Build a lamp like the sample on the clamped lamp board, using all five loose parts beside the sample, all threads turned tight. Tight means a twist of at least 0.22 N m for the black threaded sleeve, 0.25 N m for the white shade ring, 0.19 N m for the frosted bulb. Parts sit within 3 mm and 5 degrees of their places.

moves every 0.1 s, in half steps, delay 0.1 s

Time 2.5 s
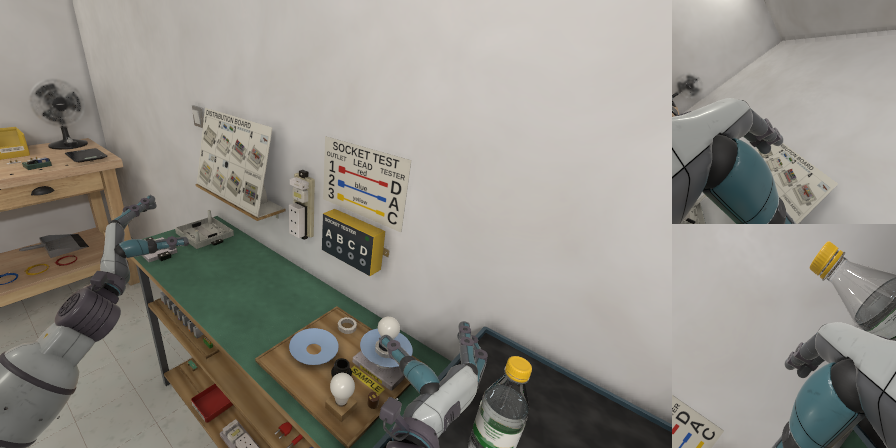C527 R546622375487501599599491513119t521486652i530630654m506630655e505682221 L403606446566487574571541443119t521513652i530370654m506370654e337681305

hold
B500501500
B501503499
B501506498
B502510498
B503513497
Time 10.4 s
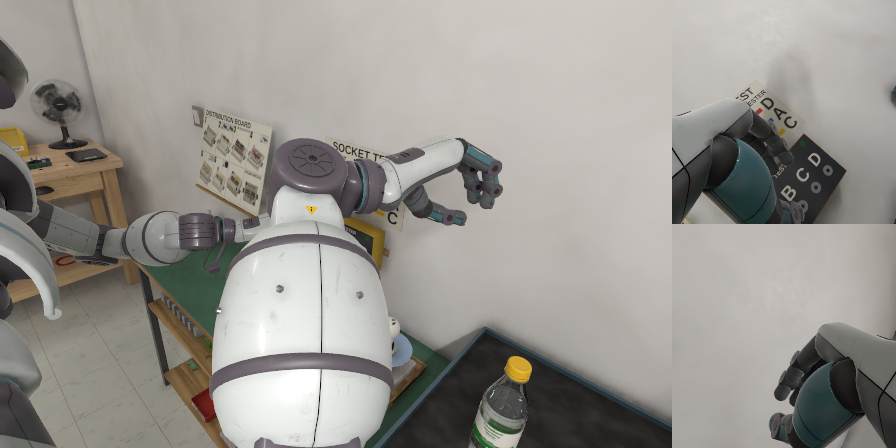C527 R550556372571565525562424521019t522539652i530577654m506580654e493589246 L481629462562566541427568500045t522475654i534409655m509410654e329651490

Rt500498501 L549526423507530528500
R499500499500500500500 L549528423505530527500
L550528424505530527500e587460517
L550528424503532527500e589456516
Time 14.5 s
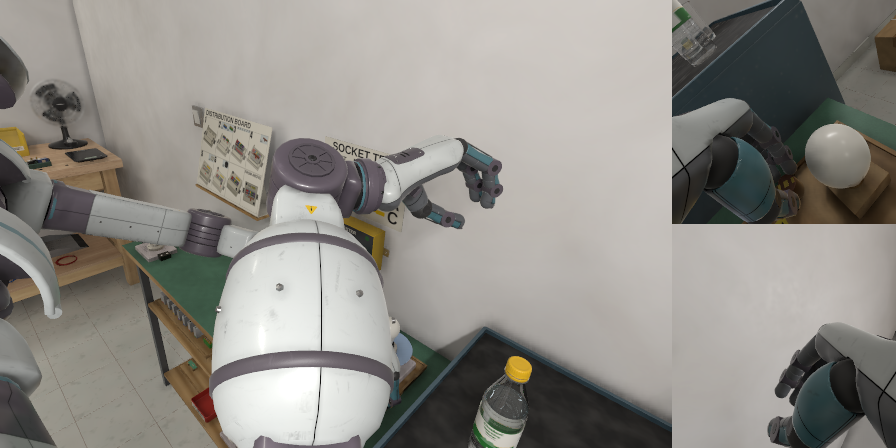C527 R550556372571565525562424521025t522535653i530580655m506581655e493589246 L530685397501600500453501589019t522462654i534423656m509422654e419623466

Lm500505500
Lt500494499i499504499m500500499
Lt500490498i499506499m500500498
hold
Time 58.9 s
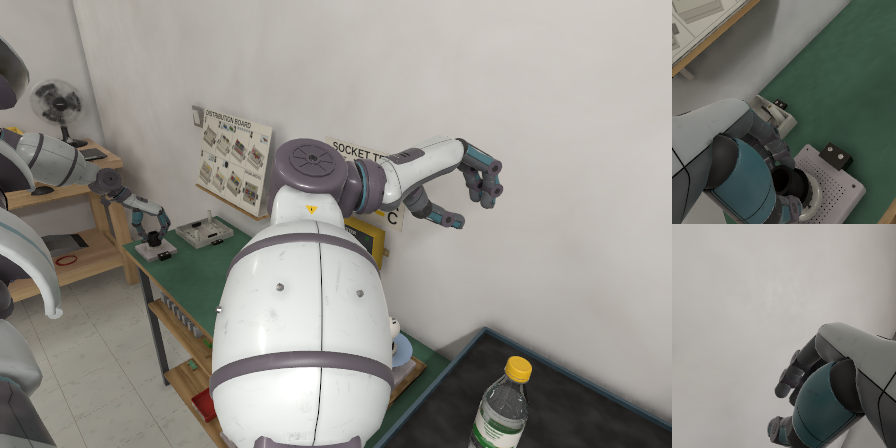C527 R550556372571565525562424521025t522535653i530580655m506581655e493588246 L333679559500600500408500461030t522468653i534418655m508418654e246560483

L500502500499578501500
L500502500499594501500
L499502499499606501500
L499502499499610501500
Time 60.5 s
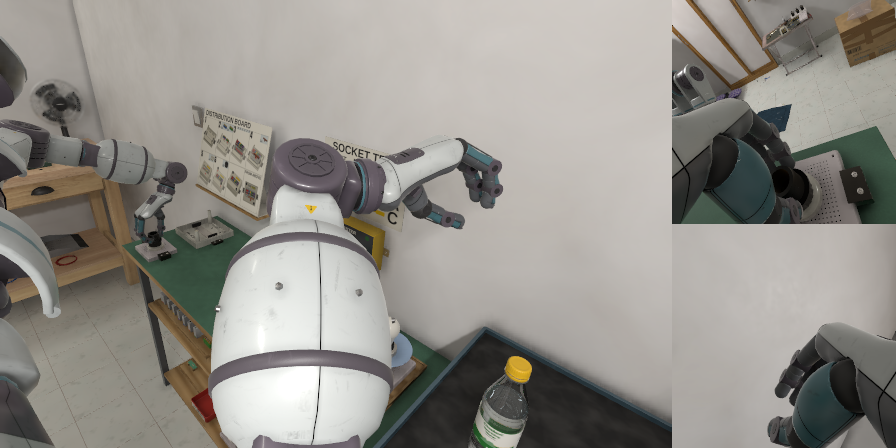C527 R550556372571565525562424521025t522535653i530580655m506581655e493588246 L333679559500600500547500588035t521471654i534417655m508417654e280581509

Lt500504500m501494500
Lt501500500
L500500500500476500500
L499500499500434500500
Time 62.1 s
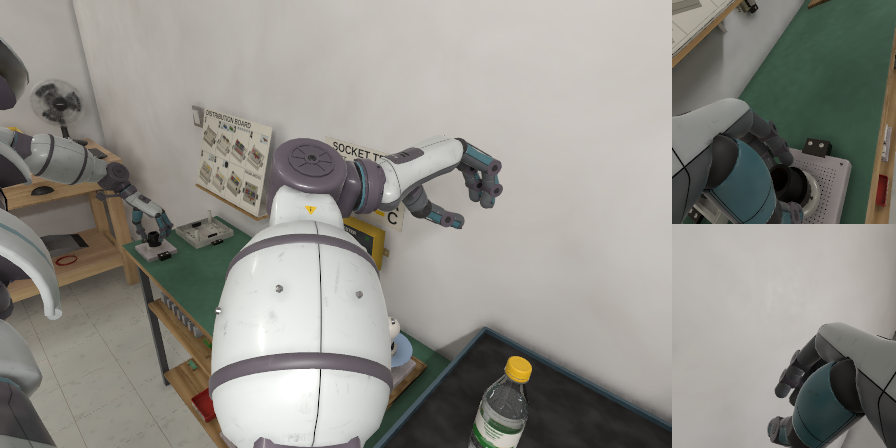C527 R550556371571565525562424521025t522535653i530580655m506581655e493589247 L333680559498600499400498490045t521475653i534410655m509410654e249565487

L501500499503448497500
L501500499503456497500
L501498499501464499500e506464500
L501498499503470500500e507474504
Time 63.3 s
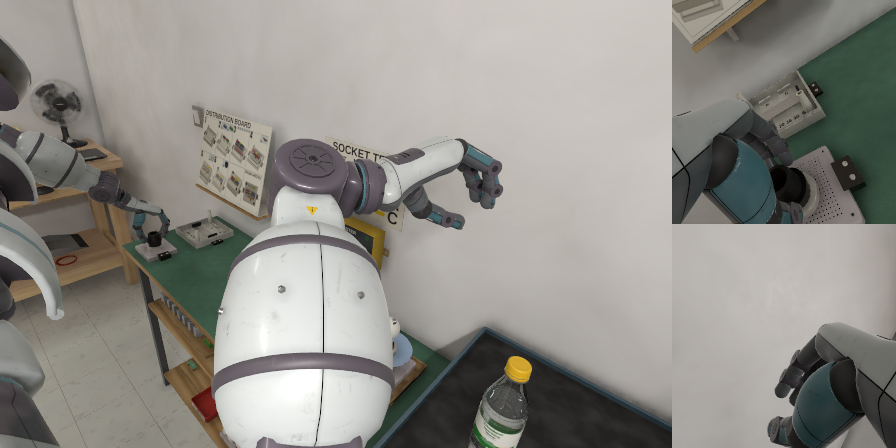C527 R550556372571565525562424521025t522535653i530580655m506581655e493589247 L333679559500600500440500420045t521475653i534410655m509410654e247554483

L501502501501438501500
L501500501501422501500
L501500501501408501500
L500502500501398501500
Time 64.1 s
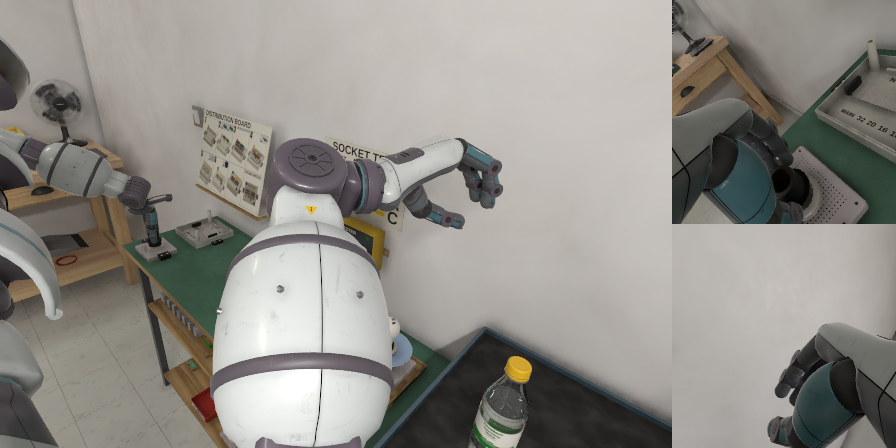C527 R550556371571565525562424521025t522535653i530580655m506581655e493589247 L333679560502600501555500417045t521475653i534410655m509410654e255569493

L501502499497390503500t500496500i500505500m500504500
L501504499496392504500t500495500e574540546
L501504496496418504500i500505500m500504500
L503500497496454502500t500501500i500506500m500504500
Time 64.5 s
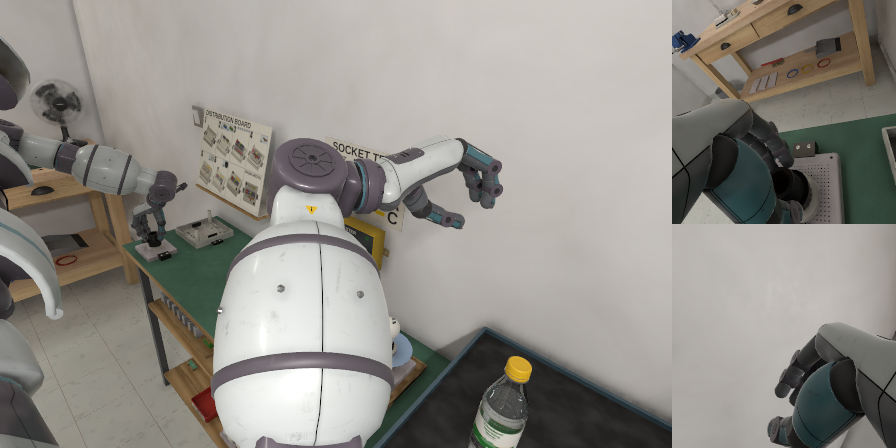C527 R550556372571566525562424521025t522535653i530580655m506581655e493589247 L332679560501600502598499482039t521472653i534413655m509412654e269578503

L498504496496482502500m500504500
Li500506500m500504500
Li500501500m500504500
Lm500504500
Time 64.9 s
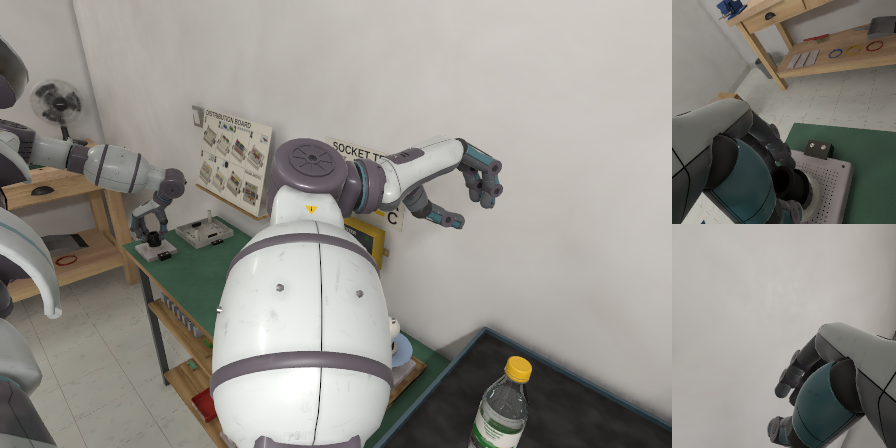C527 R550556372571565525562424521025t522535653i530580655m506581655e493589246 L333679559500600501600500503035t521473653i534418655m509417654e273580505

L503500500m500504500
Lt500498500i499503499m499500500
Lt501491499i499506499m500503499
Lt501485497i499509497m500506497
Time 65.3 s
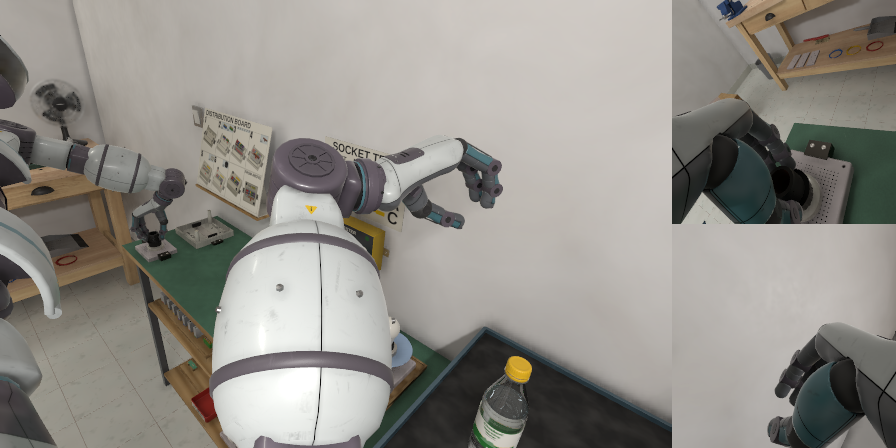C527 R550556372571565525562424521025t522535653i530580655m506581655e493589246 L333679559500600500600500503033t521473653i534419655m509419655e273580505

Lt501483496i499510497m500508497
L500500500500524500500
L500500500500568500500t501484496i498512497m499508497
L500500500500600500500t501487498i498510498m500507498
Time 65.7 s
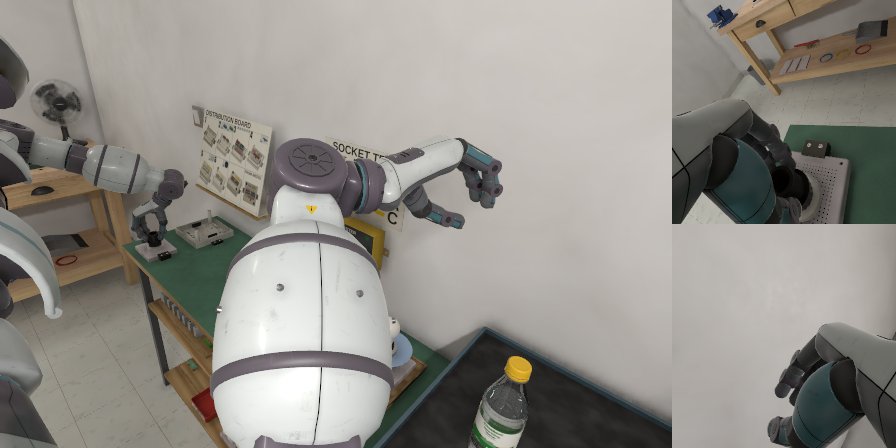C527 R550556372571565525562424521025t522535653i530580655m506581655e493589246 L333679559500600500599501490029t521469653i534420654m509420654e272579505

L501500499500610500500t501489498m500506498
L501500499501612499500t501487498m500507498
L501500499500612497500t501485497i499511497m500508497e421450441
L500500497500612497500t501484496
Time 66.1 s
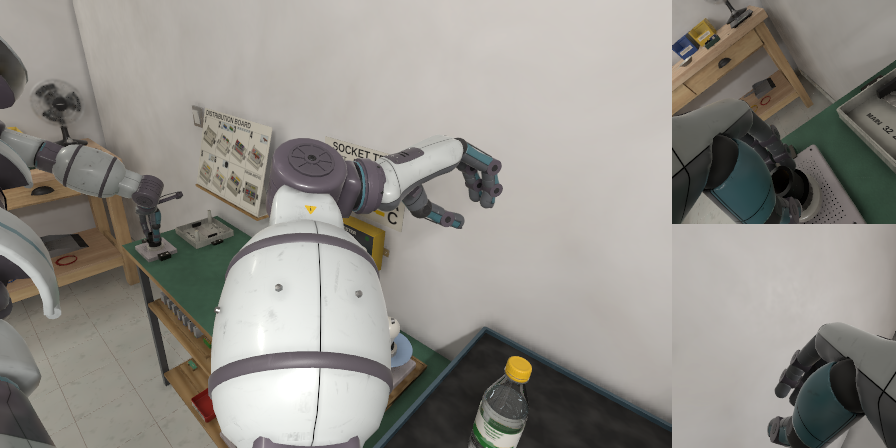C527 R550556372571565525562424521025t522535653i530580655m506581655e493589246 L333679560499600500561501421030t521470653i534420655m509420654e260572497

L501500496500612497500
L501500496500606497500
L501500496500596497500
L500500494500584497500
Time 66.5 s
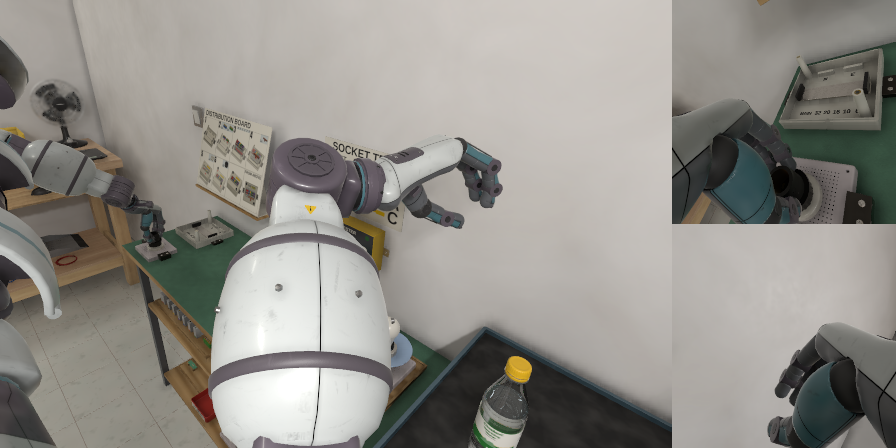C527 R550556372571565525562424521025t522535653i530580655m506581655e493589246 L333680560498600500486500401029t521469653i535420655m509420654e248562485

L498500496497570497500e491474486
L498500496497558497500
L498500496499546499500
L498500496499536499500
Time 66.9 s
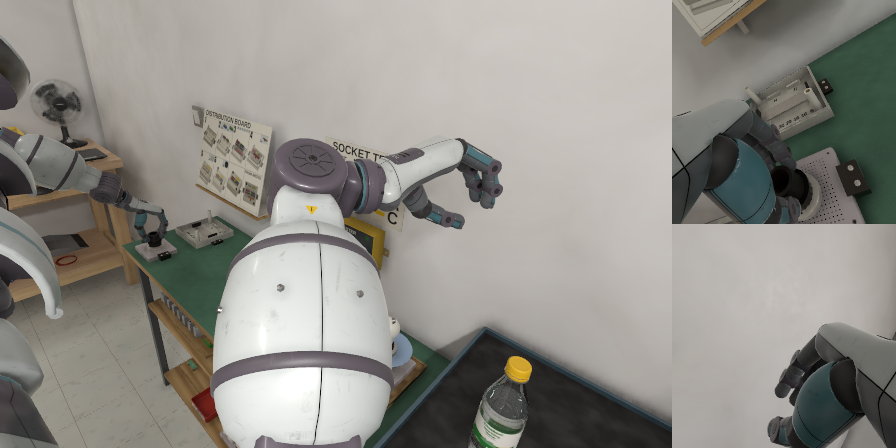C527 R550556372571565525562424521025t522535653i530580655m506581655e493589247 L333680560499600501440500420029t521469653i535419655m509419655e246556482

L500500497499530499500t503485497i498512497m499510497e519474515
L500500497499526499500e515484511
L499500499497522500500e504500504
L496500499499522501500
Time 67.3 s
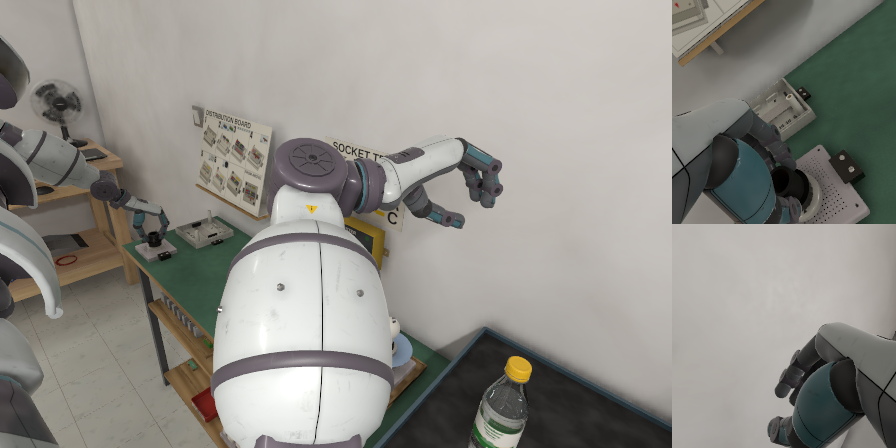C527 R550556372571566525562424522025t522535653i530580655m506581655e493589247 L333680560500600501424500435029t522469653i534420655m509420655e249551485

L497500497500526500500
L497500497499528501500
L497502497497534500500
L497502497497540500500
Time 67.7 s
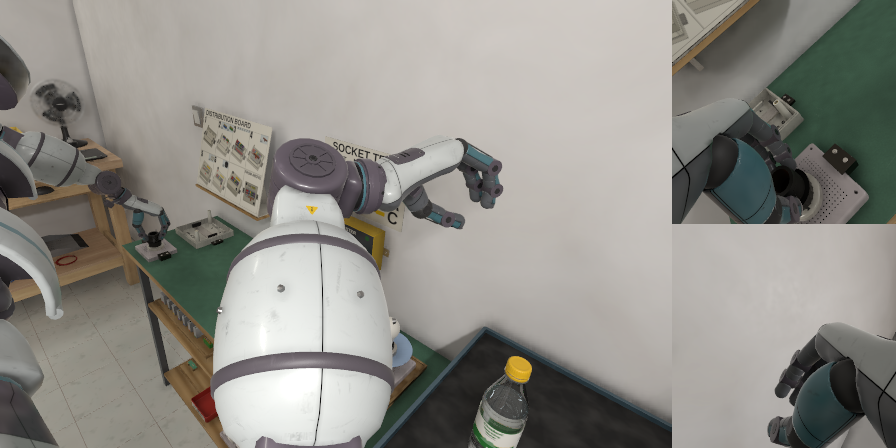C527 R550556372571565525562424521025t522535653i530580655m506581655e493589246 L333680560499600501413500451029t522469653i534420655m508420655e247556484

L497502497499550501500
L497502497499564501500
L497502497497576500500
L496502499497590500500
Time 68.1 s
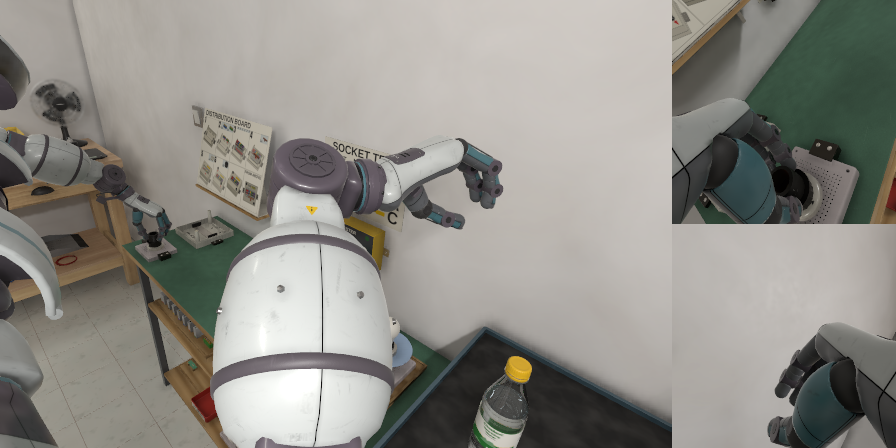C527 R550556372571566525562424521025t522535653i530580655m506581655e493589247 L333680560500600501400500491029t522469653i534420655m508420655e247564485

L496502499497602503500
L497502500499610504500
L497502500499612504500
L497502500499610504500
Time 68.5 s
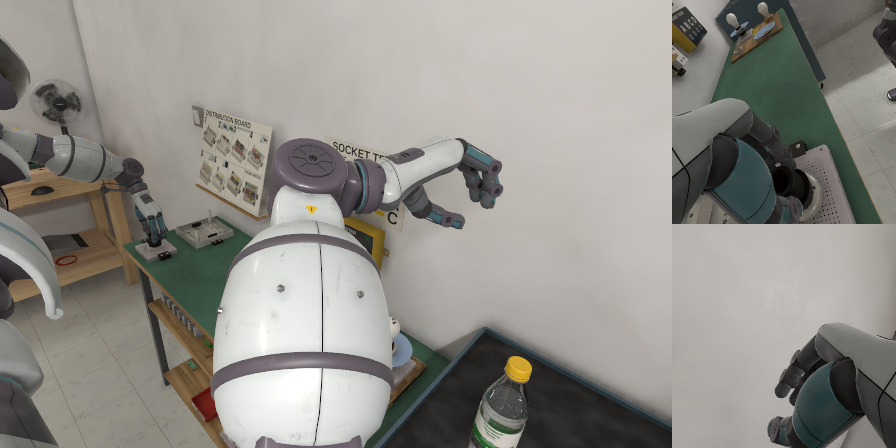C527 R550556372571566525562424521025t522535653i530580655m506581655e493589247 L333680559501600502422500562029t523469653i534420655m508421655e259572496

L496502499497610506500t499484496i498512496m500507497
L494502500499612507500
L494502500500610506500t494484496m501505497e560518533
Re499494499 L497500500500582503500
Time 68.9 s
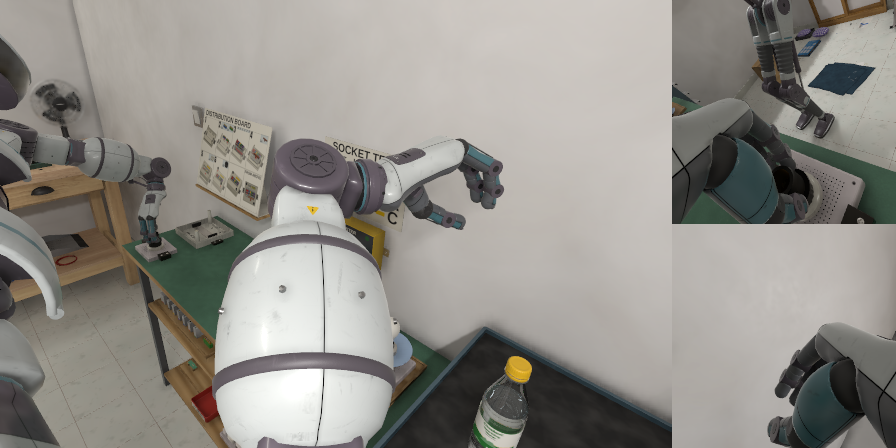C527 R550556372571566525562424521025t522535653i530580655m506581655e493589247 L333680559501600500492500600028t530469653i534420655m508421654e274580505

L500500503500546503500t488485496
L497500503500520503500
hold
L504500501500502503500t489486496i499508498m500509497
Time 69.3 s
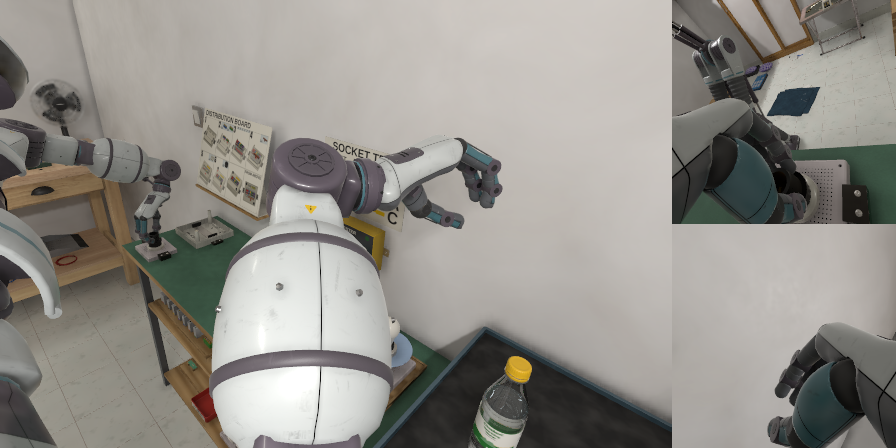C527 R550556372571565525562424521025t522535653i530580655m506581655e493589247 L332680559501600500522500598027t528468653i534423654m508420654e278580508

hold
hold
L506500500501510499500t487486496
L506500500501522499500
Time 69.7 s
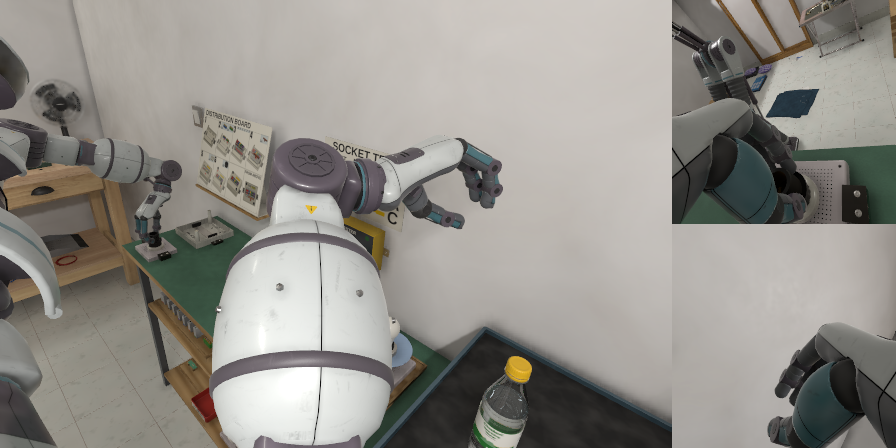C527 R550556372571565525562424521025t522535653i530580655m506581655e493589246 L332680559500600500523500597027t528468653i534423654m508420654e279580508

L506500500501526501500
L507500501501522501500
L507500501500516500500
Li499507498m501508498
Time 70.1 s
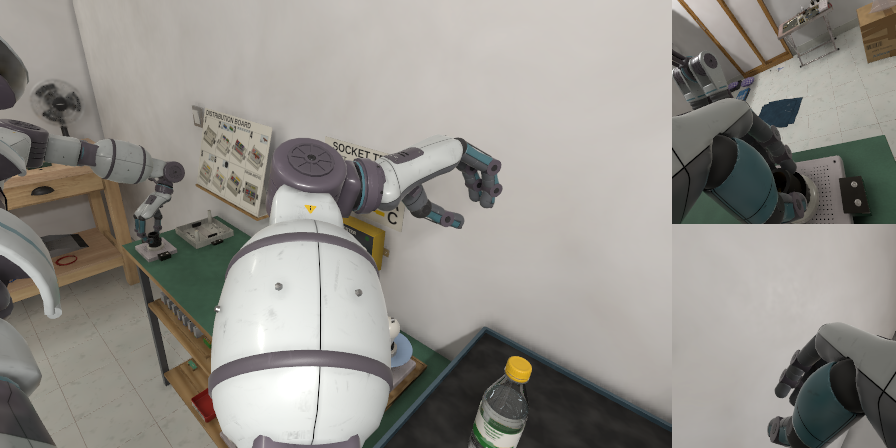C527 R550556372571565525562424521025t522535653i530580655m506581655e493589246 L332680559499600500537500593026t529467653i534423654m508420654e280581509

hold
hold
L506500500501516499500t485484495i499508497m501510496
L507502498501528499500t484482494i499509497m501511495
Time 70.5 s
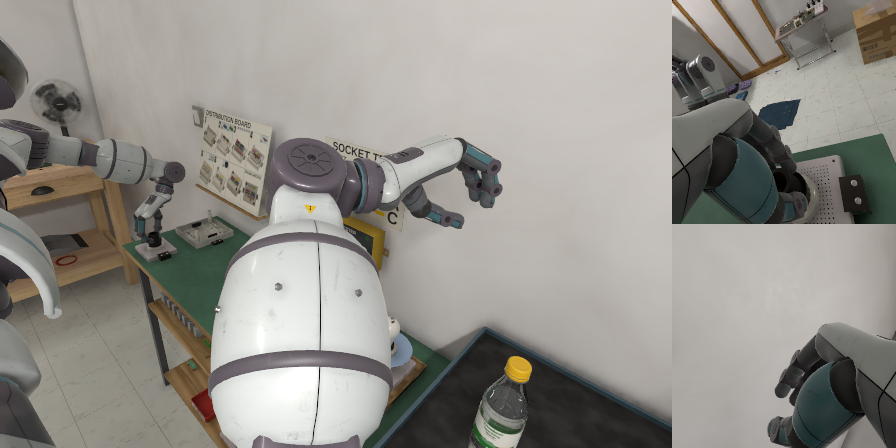C527 R550556372571565525562424521025t522535653i530580655m506581655e493589246 L332680559499600500539501592026t529467653i534423654m508420655e280581509

L507500498501522499500t483481494
L507500501t482481494
Lm501510496
hold
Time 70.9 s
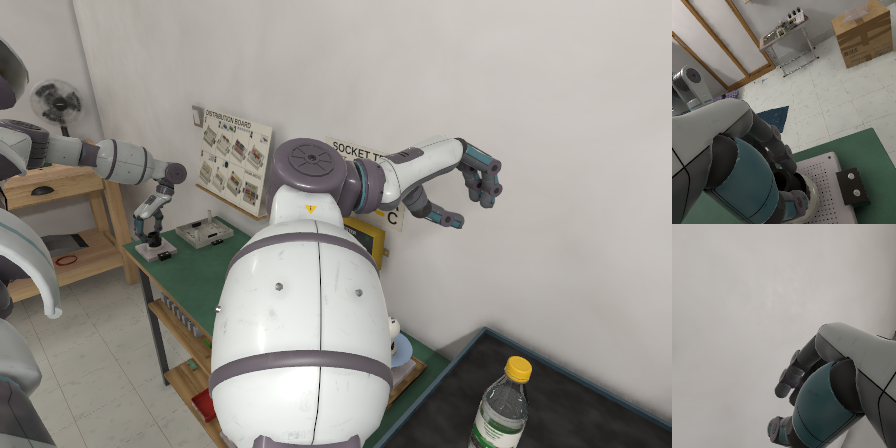C527 R550556372571565525562424521025t522535653i530580655m506581655e493589246 L332680560500600500548500588024t530466653i534424654m509419654e280581509

Lt493488497i499505499m500510497
L511498497500496500500t496496499i500501500m500504499
L511498497500488500500t501500500i500499500m499500500
Lt500501500i500498500
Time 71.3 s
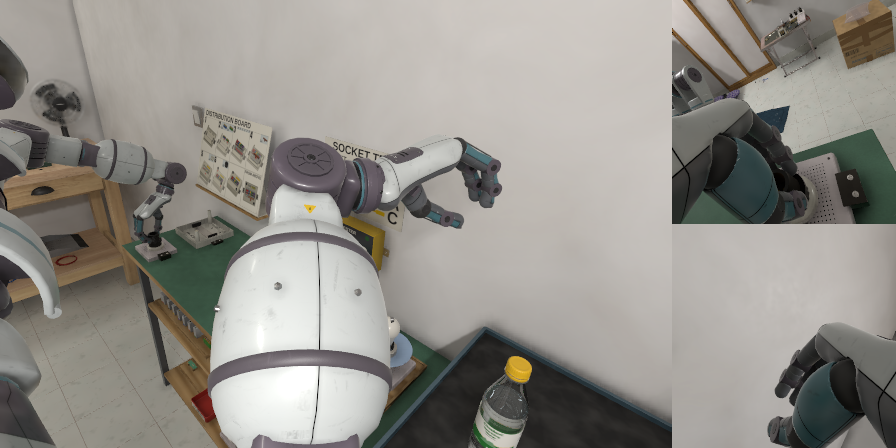C527 R550556372571565525562424521025t522535653i530580655m506581655e493589246 L332680560499600500546501589025t530467653i534425654m509418655e280581509

Lm500500499
Lt499501500i500499500m500500499
Lt498503500i499498500m500498500
L507500498501498499500t495508500i499491500m500494500
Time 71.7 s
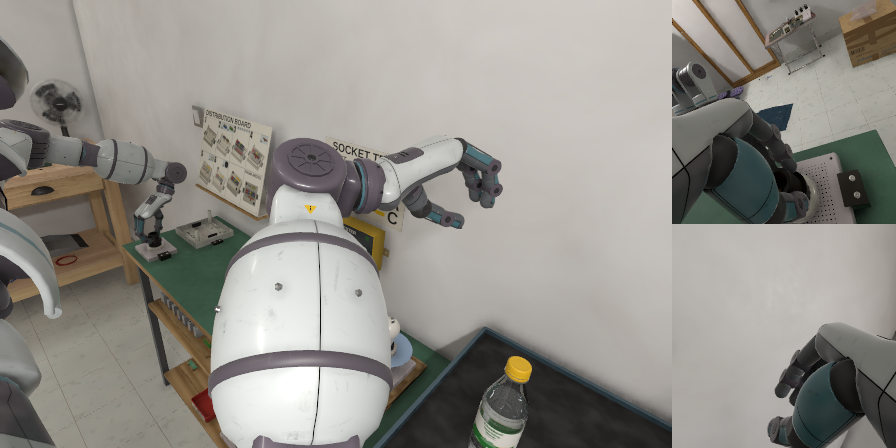C527 R550556371571565525562424521025t522535653i530580655m506581655e493589246 L332679559499600500545501589029t531468653i535421654m509416654e280581509

Lt492513500i500484500m500490500
Lt492515500i499479499m500489500
Lt495509500i499487500m500491500
Lt498503500i499495500
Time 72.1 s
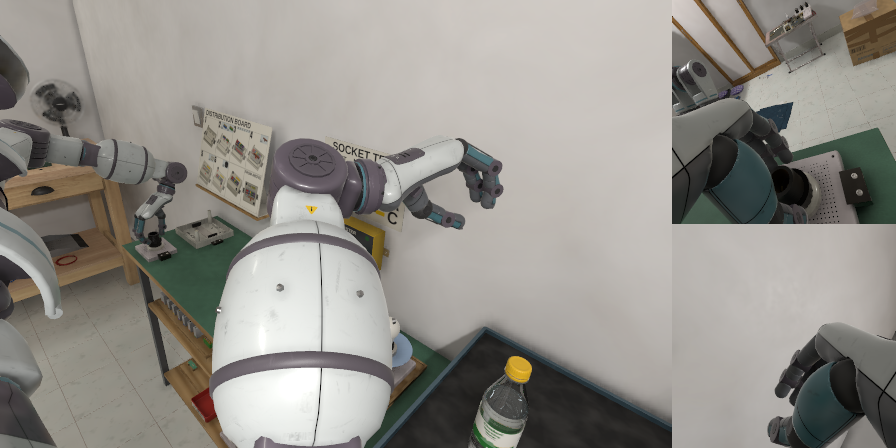C527 R550556371571565525562424521025t522535653i530580655m506581655e493589246 L333679559500600500544500590053t524480653i534406654m509407655e280581509

Lt499499500i500501501
L500490500500488500500
L500478500500474500500i500501500
L500470500500466500500
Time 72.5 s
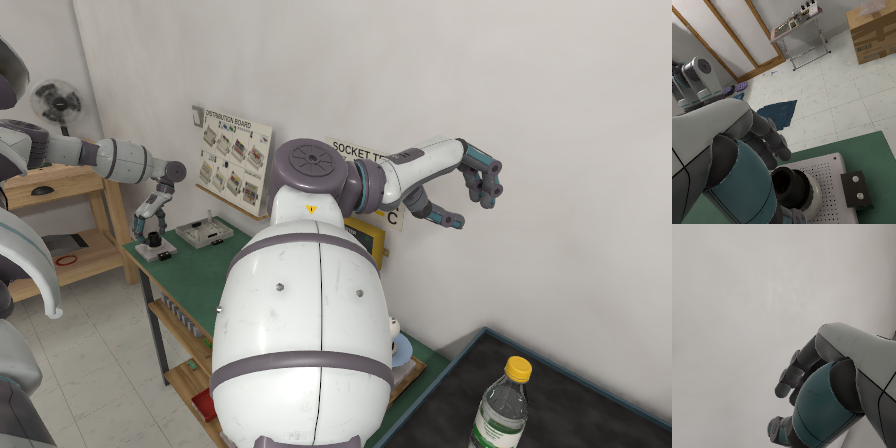C527 R550556372571565525562424521025t522535653i530580655m506581655e493589246 L333678559500600500538500592061t522483653i534401655m509402655e280581509

L499472499500462500500
L500480500499446499500
L500490500500424497500
L499496501500412497500
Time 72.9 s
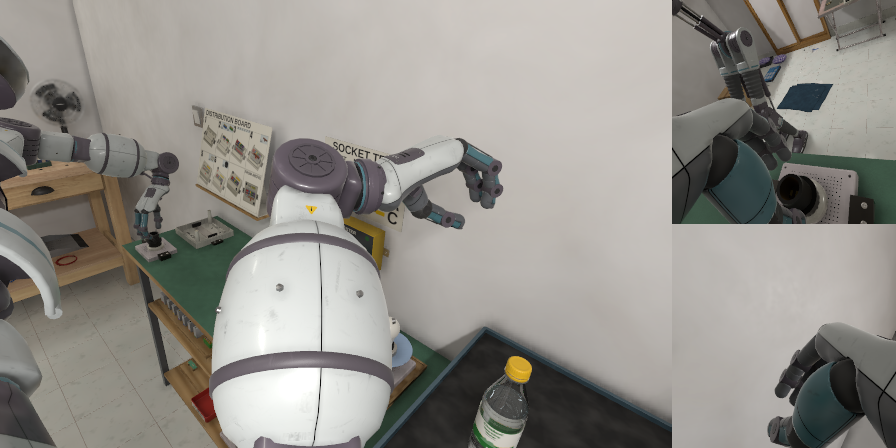C527 R550556371571565525562424521025t522535653i530580655m506581655e493588246 L333673559499600500503500600060t522482653i533402654m509402655e276579507

L497496500500408497500
L499494499500408497500
L499494499500408497500
L500494500501408496500
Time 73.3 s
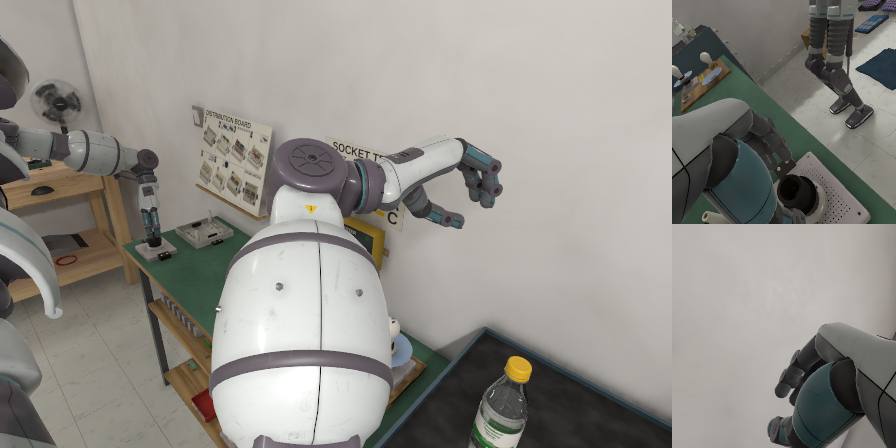C527 R550556372571565525562424521025t522535653i530580655m506581655e493588246 L333672559498600500440499580060t522482653i533402654m509402655e266575501

L497496500501408496500e430466447
L497494500501408496500
L499494499501410496500t500499500m500501500
L505482494503432494500t500496500i500504500m500504500
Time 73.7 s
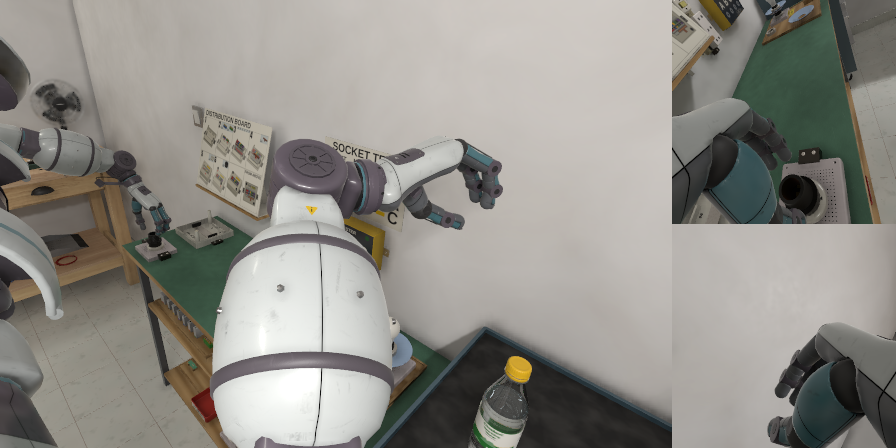C527 R550556372571565525562424521025t522535653i530580655m506581655e493589246 L333671559498600499403499524060t522482653i533402654m509402655e253568491

L513468485503460494500t500492500i500508500m500508500
R500512506 L535458470504472493500t500490500i500510500m500510500
R496526513499498501500 L559460451504470490500t500489500i500511500m500511500e469474463
R495540520497496503500 L574466437502466489500t500490500i500511500m500511500
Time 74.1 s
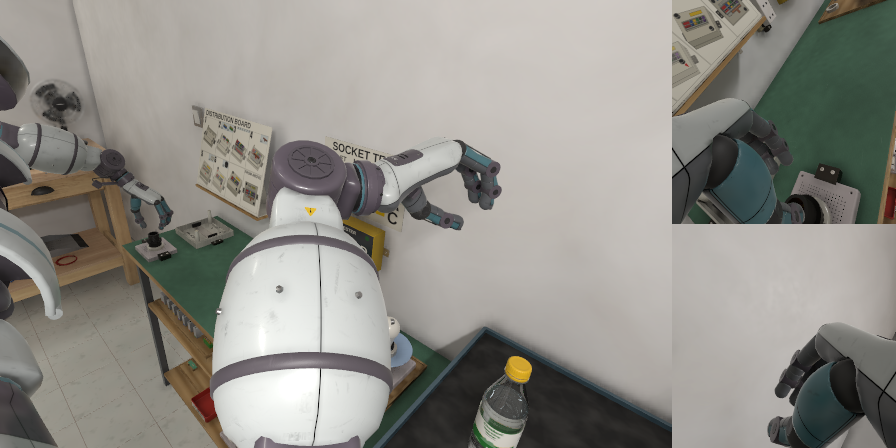C527 R550558372571566525562424522025t522535653i530580655m506581655e493589247 L338665555502600501400502491043t522474653i533411654m509411655e245561482

R494548524497494503500 L579474434501464487500t499491500i500510500m500505500
R496550526497494503500 L571484440498470487500t499493500i500505500m500505500
R498544526497494503500 L562488453498476487500t500497500i500503500m500503500
R497538524497494503500 L551492462497478489500t500497500m500503500
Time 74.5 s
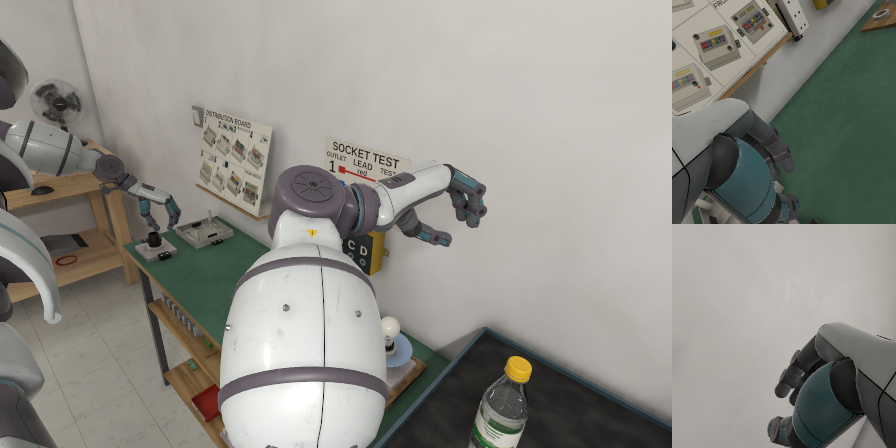C527 R549568377569568526563426526025t522535653i530580655m506581655e493593248 L354659542510600502406510468024t521464653i533421655m509419655e242554478

R495538523497494503500 L546494464495480490500t500498499i500503499m500502499e516472512
R495536520 L544496467494482492500t500501500i500501500m500501500e512490511
R498534517500496503500 L542496468495484493500t500501500i500499500m501500500e505512507
R498534517500494503500 L540498468495484493500t500500501i500499500
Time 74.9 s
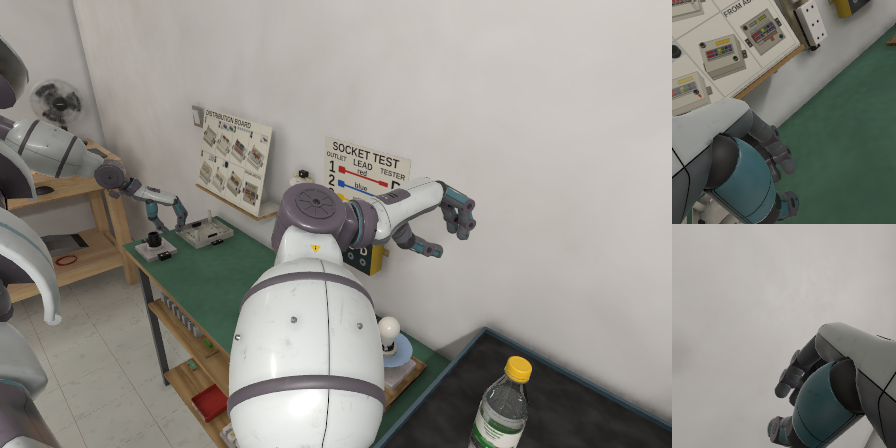C527 R548576382567569527563428529025t522535653i530580655m506581655e494598250 L364658535515599501412514454020t521463653i533423654m509422654e245549480

R497532519499494501500 L541494470494484492500i500499500
R494542522497494503500e499516507 L547496467492480490500t500499500
R494550524497494503500e499516510 L556498462490476491500m499500500
R491554527497494503500 L565498459488474489500
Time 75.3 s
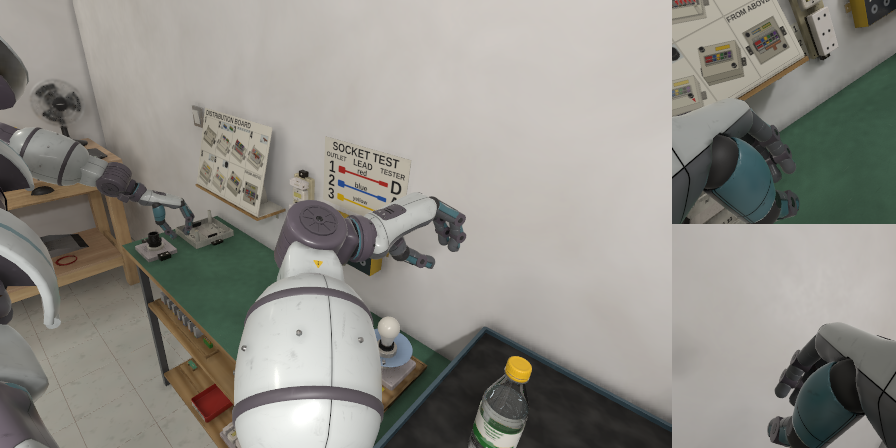C527 R547584386564571529563429532025t522535653i530580655m506581655e494601251 L374657528521598499421516441020t521462653i533422654m510422654e244556481

R489564530499492504500 L573498453485470489500
R486570530499492504500 L580498451483468489500
R483572531496492504500 L583500448480468490500
R477570531496490504500e493528507 L581502447478470491500
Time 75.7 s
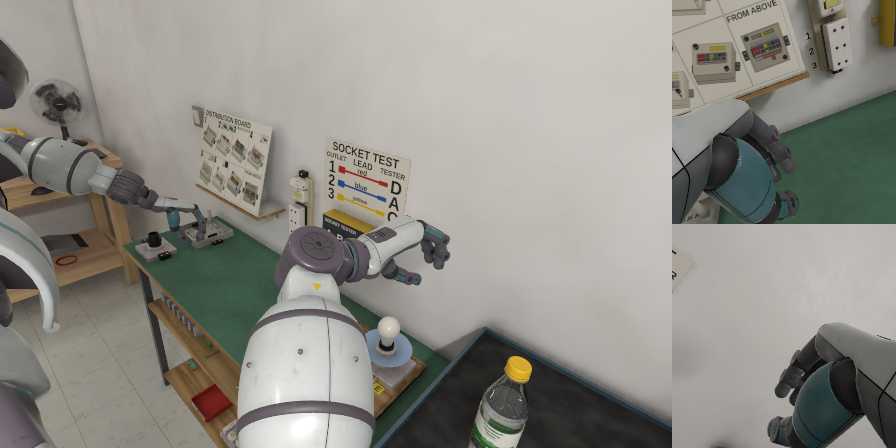C527 R544598393561573531563432537025t522535653i530580655m506581655e493608254 L390657518530595493437514424020t521462653i533422654m509421654e249566487

R473568527497490503500e490524502 L580502445477470493500
R469570526499490504500e487528502 L578502447477470493500
R467570524499490504500e487532505 L577506445474470493500
R466566523499490504500e487530502 L577506443473472494500
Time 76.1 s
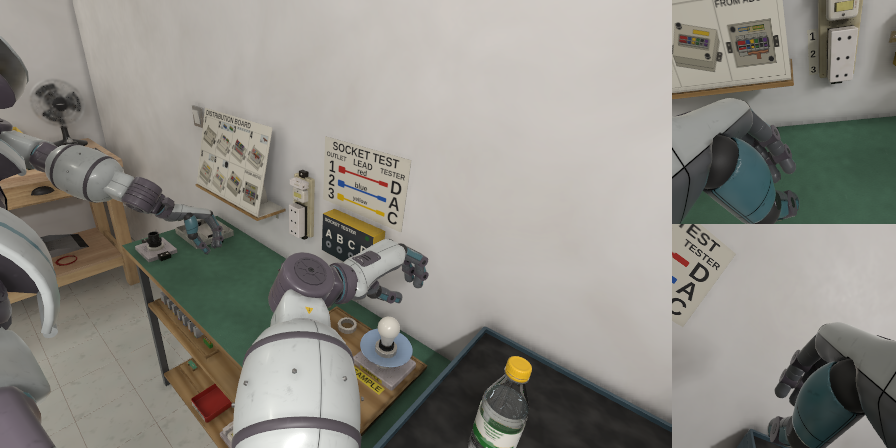C527 R537613399556575534562434543025t522535653i530580655m506581655e491614255 L408657506538591484456503410020t521462653i533422654m509421654e263574499

R464568521499490504500e486530503 L576508440474472496500
R464566521499490504500e485530505 L574506440473472497500
R463568520497492503500e485530502 L572508439472474498500
R461566519497492503500 L571510437472474501500
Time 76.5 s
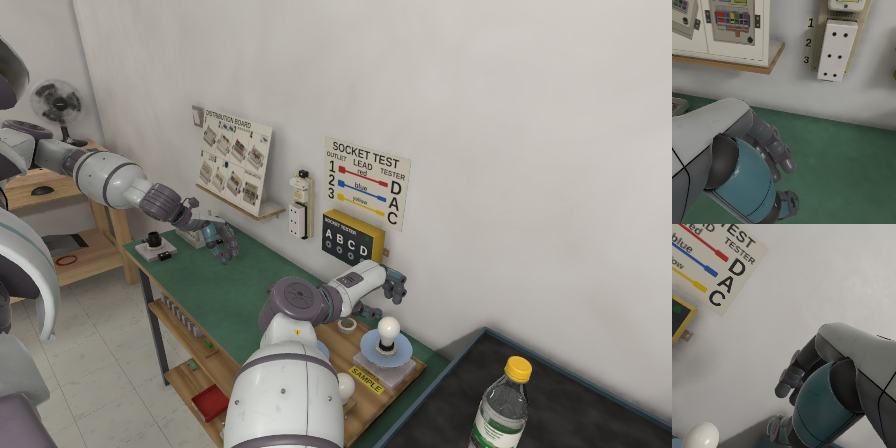C527 R529628403552577536561437548025t522535653i530580655m506581655e488622256 L424658493546585475476484404020t521462653i533422654m509421654e282581510

R458568519499490504500 L571514434470476503500
R458568519499490504500 L569514433469476504500
R458566519499490504500 L566514433471478506500
R460564520500490503500 L566514433469478507500e605532515
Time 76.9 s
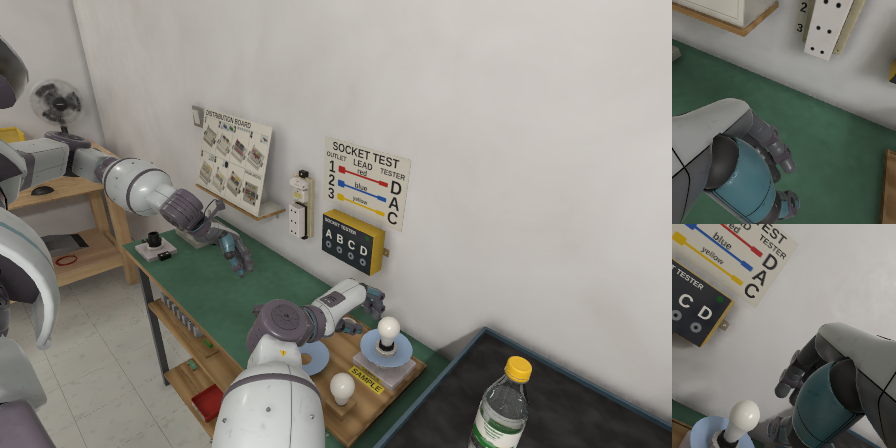C527 R520642408548579538559439553025t522535653i530580655m506581655e484629257 L440661479550579465495463407020t521462653i533422654m509421654e304589516

R460564520500490503500e482530505 L566516430469478510500e605530509
R460568520499490504500e480530507 L565516432469480510500e605532504
R461564522500490503500e479530508 L565518432469480513500e602532495
R460568523499490504500 L563526433470482516500e600534491
